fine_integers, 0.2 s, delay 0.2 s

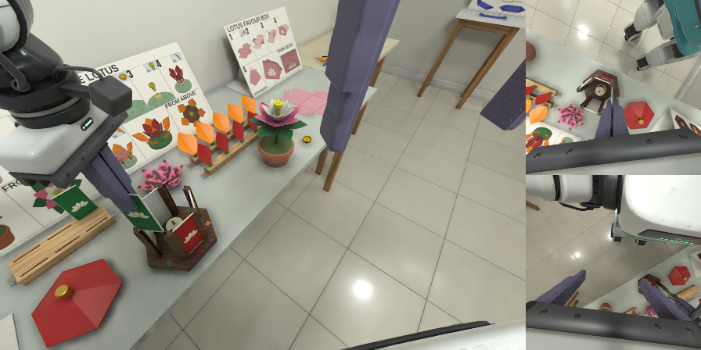R 263 -155 448, 0 0 -100, 0 100 0, 128. L 387 161 245, 0 0 -100, -96 27 0, 2. Base. Camera 147 -14 542, 65 -12 -75, -18 -98 0
26254,-15528,44841,-3,-31412,-7,12800,38741,16052,24547,18941,-25057,58,180,0,0,0

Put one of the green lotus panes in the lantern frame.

26239,-15540,44859,-4,-31411,-7,12800,38712,15982,22055,18948,-25054,50,0,1,-1,2
